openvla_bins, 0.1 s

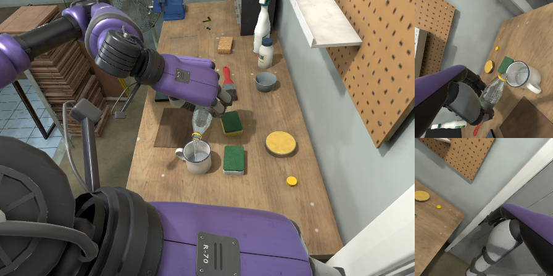R 46 203 377, 7 63 78, 100 -4 -6, 168, tips 26 -18 216, 37 182 218, 7 183 219, -22 184 213, -49 181 180. L -9 -99 855, 18 18 97, -98 -10 20, 53, tips 27 -41 218, 41 -120 219, 10 -119 219, -17 -75 98, -39 -73 89. Camera 724, -7 -63 -78

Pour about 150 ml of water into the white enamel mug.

128 128 128 128 128 128 255 128 128 128 128 128 128 128 128 128 128 128 128 128 128 128 128 128 128 128 128 128 58 128 128 128 128 128 128 128 128 128 128 128 128 128 128 128
